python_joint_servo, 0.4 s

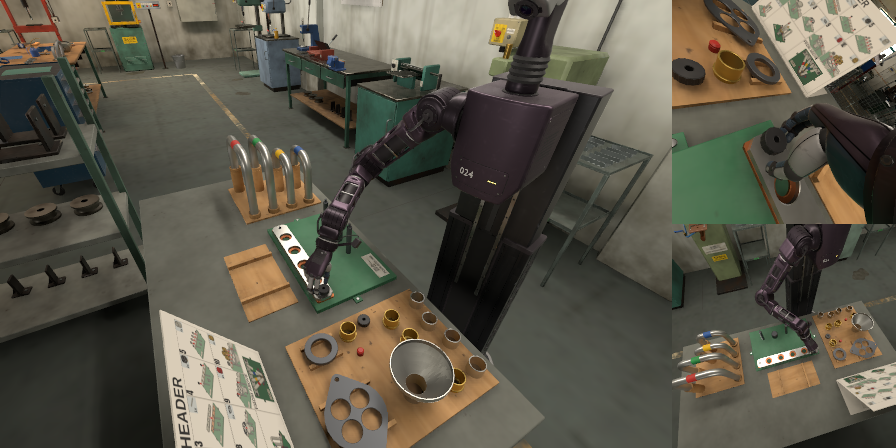R joints -4 46 -23 106 32 -46 14, 404 -236 42, -1 0 -100, 95 30 -1, 36, tips 13 16 104, 20 65 105, 5 64 105, -8 33 55, -18 33 50. Torso joints 761. Base. Camera 785 266 741, -53 -60 -60, -76 65 1
arm.servo_j([-0.069, 0.807, -0.404, 1.845, 0.553, -0.795, 0.244])
arm.gripper.move(0.036)
arm.move_thumb(0.013, 0.016, 0.104)
arm.move_index(0.020, 0.065, 0.105)
arm.move_middle(0.005, 0.064, 0.105)
arm.move_ring(-0.008, 0.033, 0.055)
arm.move_little(-0.018, 0.033, 0.050)
torso.move(0.761)
base.move(0.000, 0.000, 0.000)

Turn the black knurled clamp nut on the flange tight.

arm.servo_j([-0.054, 0.780, -0.420, 1.852, 0.528, -0.819, 0.246])
arm.gripper.move(0.032)
arm.move_thumb(0.013, 0.021, 0.104)
arm.move_index(0.020, 0.066, 0.105)
arm.move_middle(0.005, 0.066, 0.105)
arm.move_little(-0.017, 0.033, 0.050)
